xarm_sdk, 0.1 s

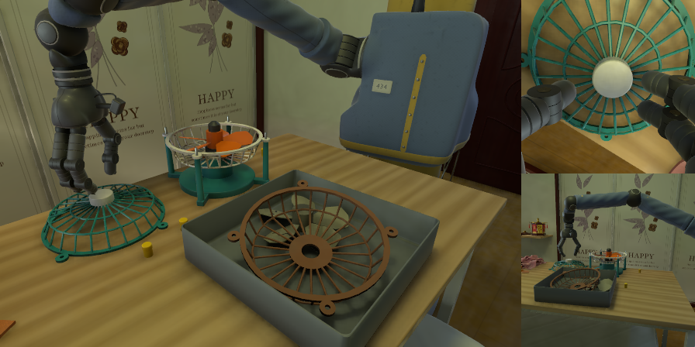R 993 -371 105, 0 0 -100, 92 39 0, 59, tips 0 -41 176, 15 40 178, -15 40 178. Base. Camera 1295 236 384, -75 -51 -43, -56 83 -1
arm.set_servo_cartesian([992.9, -371.1, 105.3, -179.8, 0.2, 112.7])
arm.set_gripper_position(328)
arm.move_thumb(0.0, -41.3, 176.2)
arm.move_index(15.2, 39.8, 177.9)
arm.move_middle(-15.2, 40.0, 177.7)
base.move(0.0, 0.0, 0.0)

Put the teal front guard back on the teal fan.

arm.set_servo_cartesian([993.4, -368.9, 95.8, -179.8, 0.2, 112.7])
arm.set_gripper_position(330)
arm.move_thumb(0.0, -41.7, 176.2)
arm.move_index(15.2, 39.9, 177.8)
arm.move_middle(-15.2, 40.1, 177.7)
